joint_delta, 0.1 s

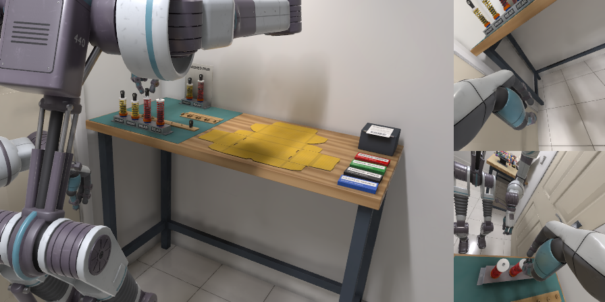R joints 116 28 -99 98 127 -68 -75, 589 58 1007, 0 0 -100, -70 71 0, 8, tips 22 38 153, 24 78 155, 9 55 92. L joints -22 25 -17 141 -16 -58 36, 273 169 688, 0 0 -100, -100 0 0, 20, tips 22 -38 153, 30 -78 154, 6 -78 154. Torso joints 473. Base. Camera -753 -479 1333, 92 16 -36, 19 -98 6

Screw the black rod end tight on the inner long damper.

R501490501490506475465496t500504500i500497500m500500500 L500499499502497499500501t500500500i500499500m500500500 B500500500
